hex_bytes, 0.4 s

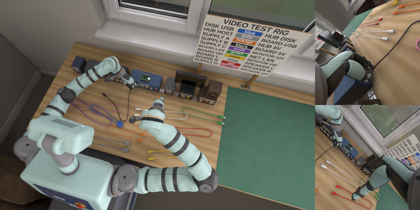R -11 737 270, 0 100 0, 26 0 96, 81, tips 13 -10 103, 18 89 104, 3 90 105. L -179 993 528, -1 100 -4, -95 1 33, 4, tips 16 -33 103, 22 -50 106, 5 -50 106. Base. Camera 1792, -1 93 38, 100 1 0

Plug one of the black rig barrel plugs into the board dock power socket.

8008008008008008000008008008008008008008008008007FF8077FD800800800FFF804811803800800800800800800800800800
